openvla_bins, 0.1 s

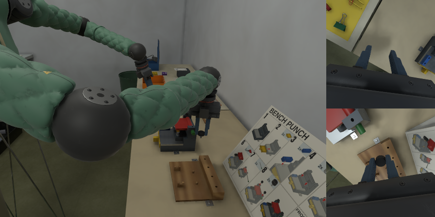R 148 88 832, -3 91 40, 98 10 -15, 24. L -71 -118 1201, 28 81 52, 41 39 -83, 44. Base. Camera 1349, 3 -91 -41

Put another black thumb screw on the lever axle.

125 119 138 128 114 122 47 128 128 128 128 128 128 101 128 128 128
